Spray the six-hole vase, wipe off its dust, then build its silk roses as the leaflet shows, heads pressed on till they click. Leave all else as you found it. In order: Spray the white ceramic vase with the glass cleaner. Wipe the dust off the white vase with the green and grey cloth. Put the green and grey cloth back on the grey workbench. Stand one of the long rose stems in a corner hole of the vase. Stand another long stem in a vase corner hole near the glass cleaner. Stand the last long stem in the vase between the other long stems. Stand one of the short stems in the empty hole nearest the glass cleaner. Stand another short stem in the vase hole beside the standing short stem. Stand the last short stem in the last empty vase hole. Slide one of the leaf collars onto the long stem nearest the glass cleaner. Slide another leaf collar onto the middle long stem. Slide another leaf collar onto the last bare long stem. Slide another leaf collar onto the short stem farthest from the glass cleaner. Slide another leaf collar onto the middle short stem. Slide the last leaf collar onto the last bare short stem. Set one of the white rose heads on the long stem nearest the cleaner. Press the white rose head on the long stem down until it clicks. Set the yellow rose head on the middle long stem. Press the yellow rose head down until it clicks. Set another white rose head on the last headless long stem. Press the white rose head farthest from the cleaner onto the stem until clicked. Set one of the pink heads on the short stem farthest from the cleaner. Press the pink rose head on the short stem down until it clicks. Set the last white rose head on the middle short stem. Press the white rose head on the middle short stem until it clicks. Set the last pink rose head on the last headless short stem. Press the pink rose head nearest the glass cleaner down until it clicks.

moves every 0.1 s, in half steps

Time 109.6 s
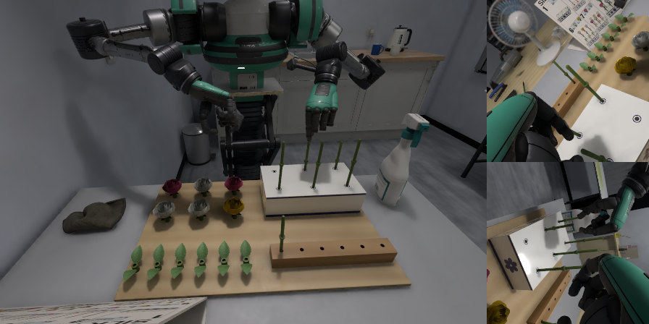C533 R492564380516585449596500529015t517526606i518567607m507544574r490540566l478539560e393513441 L550570394499600496539504592010t515471624i515435626m506456574r490459566l479461559e620549473

L490420485
L476450455503500500500
L459482425504500499500
L451498408504500499500
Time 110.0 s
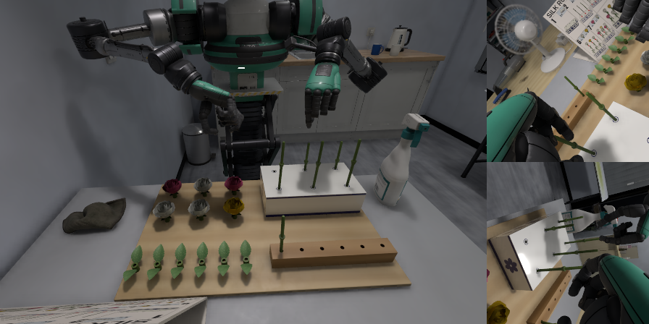C533 R492564380516585449596500529015t517526606i518567607m507544574r490540566l478539560e393513441 L545559386499600498539502592010t515471624i515435626m506456574r490459566l479461559e613549459

L448500405504500499500
L449502407
L454504409500500500500
L456512409500500500500
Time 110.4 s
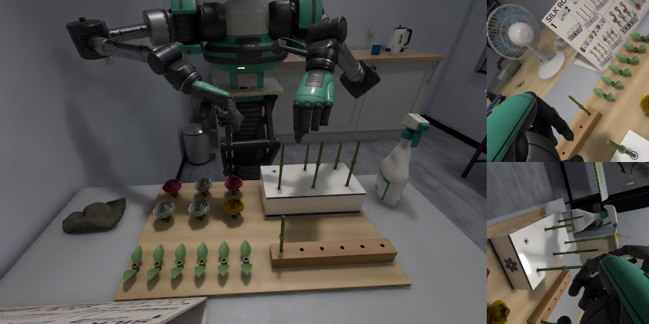C533 R492564379516585449596500529015t517526606i518567607m507544574r490540566l478539560e393513441 L535560366500600501540499592010t515471624i515435626m506456574r490459566l479461559e598547442

L461522408
L464536408500500500500
L470546410
L474552412
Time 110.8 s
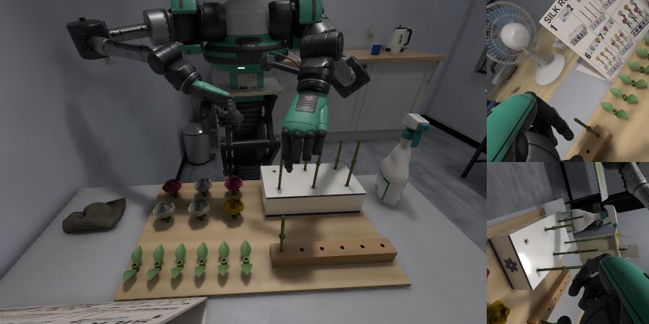C533 R492564379516585449596500529015t517526606i518567607m507544574r490540566l478539560e393513441 L527566346501600503540497592010t515471624i515435626m506456574r490459566l479461559e584543432

L475552417
L481544433
L488534450
L494520474
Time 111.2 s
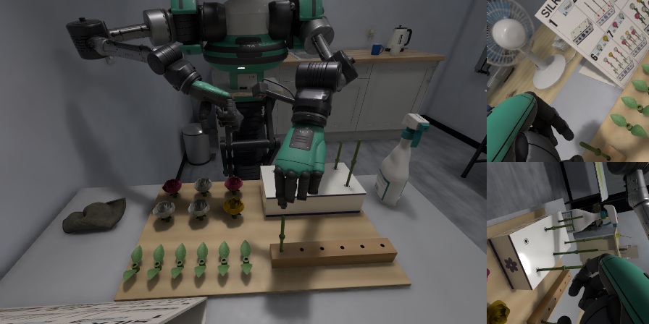C533 R492564379516585449596500529015t517526606i518567607m507544574r490540566l478539560e393513441 L523575333501600503540497592010t515471624i515435626m506456574r490459566l479461559e572538426

hold
hold
hold
L502500499
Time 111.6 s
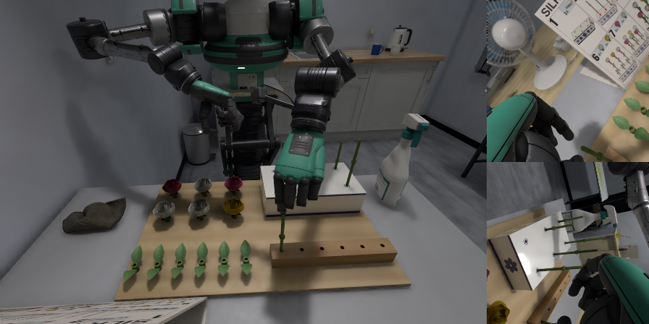C533 R492564380516585449596500529015t517526606i518567607m507544574r490540566l478539560e393513441 L522576331500600502540498592010t515471624i515435626m506456574r490459566l479461559e571538426

hold
L497510497500498497500
L495532494503498495500
L494548492503500495500t500496501i501507500
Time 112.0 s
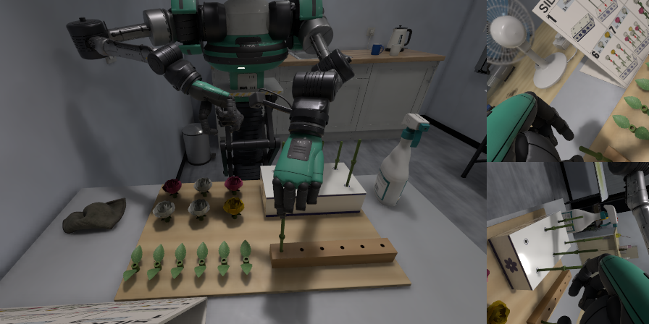C533 R492564380516585449596500529015t517526606i518567607m507544574r490540566l478539560e393513441 L522579330502600503539497592010t515471624i515435626m506456574r490459566l479461559e569537425

L497552497
L500540500t500496500i501507499
Lt499494500i500507500
L501502502t499494500i500506500
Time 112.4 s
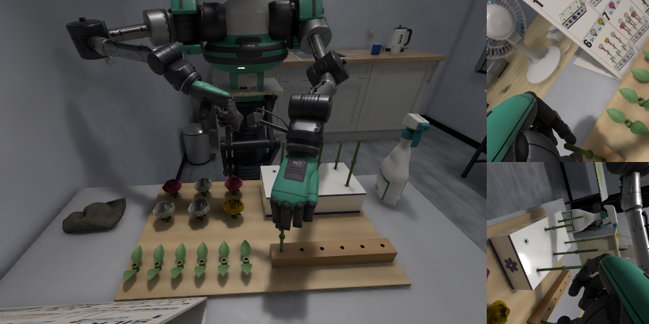C533 R492564379516585449596500529015t517526606i518567607m507544574r490540566l478539560e393513441 L522588329504600503539496592002t515466625i516443626m506456574r490459566l479461559e567538426

Lt500495500i501506500
Lt501498499
Lt501494498i501508498m500500499r500500499
Lt501489496i502512496m500500497r500500497l500500498
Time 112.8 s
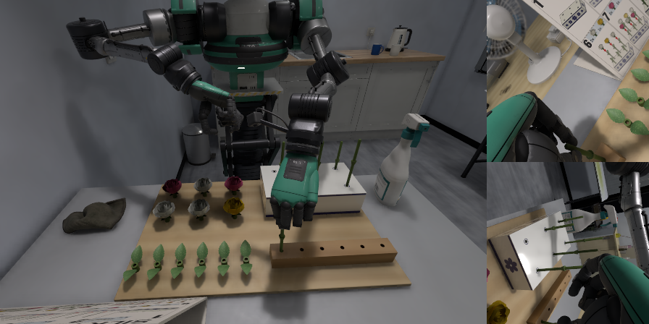C533 R492564380516585449596500529015t517526606i518567607m507544574r490540566l478539560e393513441 L522587329504600503539496592000t515465625i517446626m506456574r490459566l479461559e567538426

Lt501487495i502513495l501500497
Lm500500497r500500497
Lt501487496i501513495m500500497r500500497l501499497
Lm500500497r500500497
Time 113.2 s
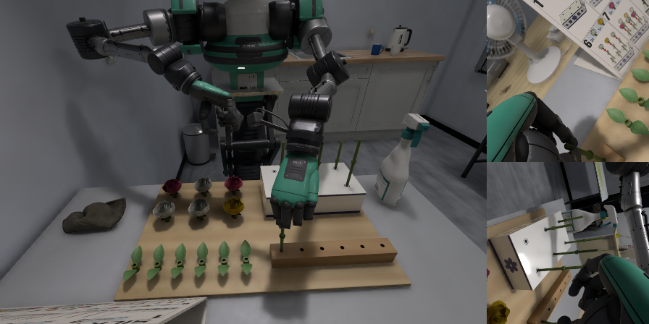C533 R492564379516585449596500529015t517526606i518567607m507544574r490540566l478539560e393513441 L522587329504600503539496592000t515464624i517447626m506456571r490460563l479461557e567538426

L500490500m500500497r500500497l500500498
L499476498m500500497r500500497l500500498
L498456501
L496436511m500500497r500499497l500499498
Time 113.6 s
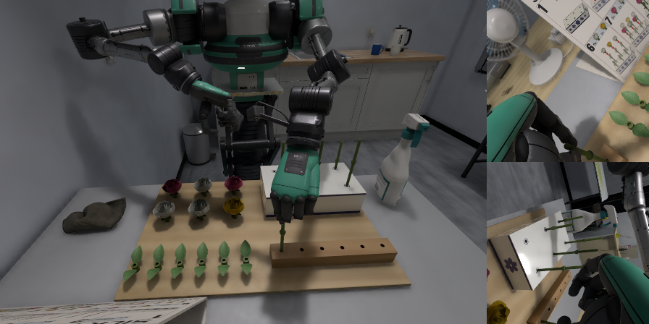C533 R492564379516585449596500529015t517526606i518567607m507544574r490540566l478539560e393513441 L522583329503600503539496592000t515464624i516447626m506456567r490460559l479460553e567537425

L494426531e534496500
L490426557t502487496m500500497
L488430580m500499498r499499499l500499499
L486432590
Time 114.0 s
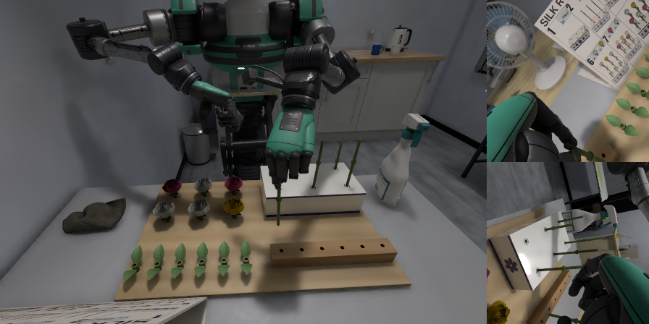C533 R492565379516585449596500529015t517526606i518567607m507544574r490540566l478539560e393513441 L520567340504600502539496592000t515463624i516447626m506456564r490459557l479459552e576539427

L487440594
L484458601r500499499l500499499
L487476607
L489490610502500499500
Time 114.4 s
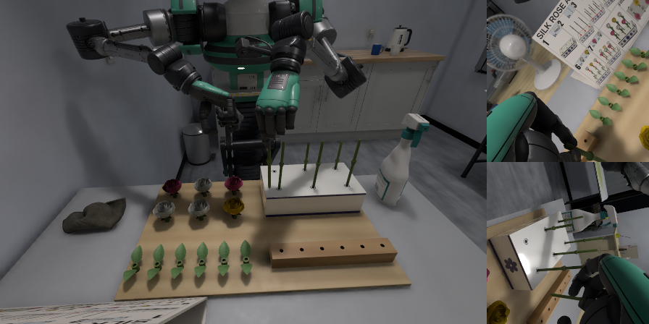C533 R492564379516585449596500529015t517526606i518567607m507544574r490540566l478539560e393513441 L516557361503600502539497592000t515463624i516447626m506455563r490458556l478458551e583544432

L503500611500500500500
L520504610497500503500e555530548
L537506602495500504500
L548506590494502505500
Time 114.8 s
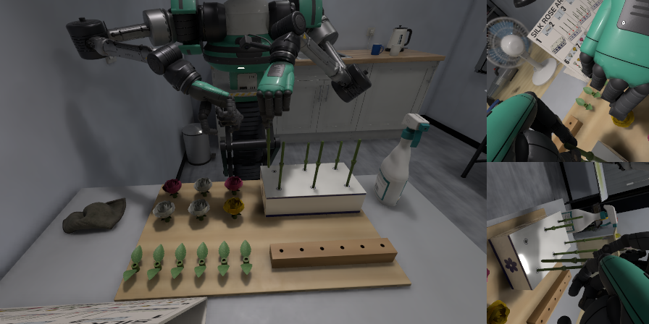C533 R492564379516585449596500529015t517526606i518567607m507544574r490540566l478539560e393513441 L520558384502600498539501592000t515463624i516447626m506455563r490457556l478458551e594551442

L543506568495502504500
L527504540
L511502517501500502500
hold
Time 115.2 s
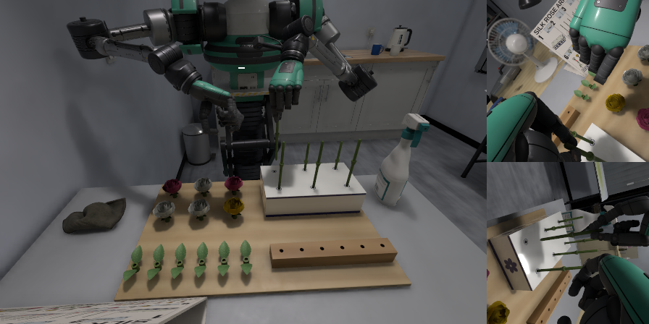C533 R492564380516585449596500529015t517526606i518567607m507544574r490540566l478539560e393513441 L526558394499600496539504592000t515463624i516447626m506455563r490457556l478458551e603553451

hold
hold
hold
L498522501
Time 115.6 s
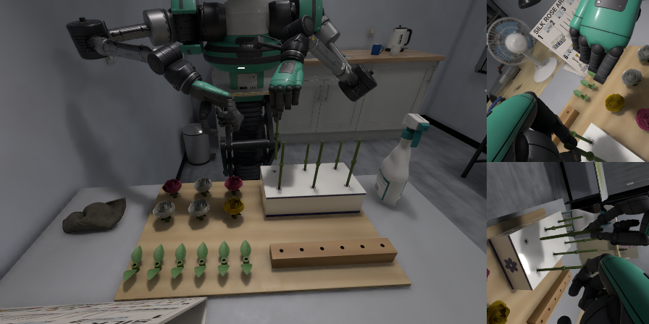C533 R492564380516585449596500529015t517526606i518567607m507544574r490540566l478539560e393513441 L526558394499600496539504592000t515463624i516447626m506455563r490457556l478458551e603553451

L496542501
L498544501
L500534500
L500520500
